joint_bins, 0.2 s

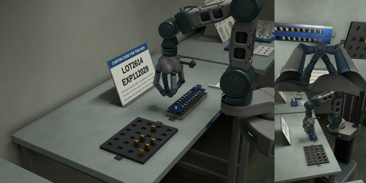R joints -13 45 -9 126 0 62 -42, 448 -107 991, 0 -1 -100, 99 16 0, 19, tips 0 -18 156, 18 0 157, 0 20 157, -20 0 157. Torso joints 578. Base. Camera 706 1186 1604, -9 -90 -42, -99 11 -3

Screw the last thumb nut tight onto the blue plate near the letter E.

128 124 121 134 127 129 105 7 128 128 128 128 128 128 128 128 128 128 128 128 128 128 128 128
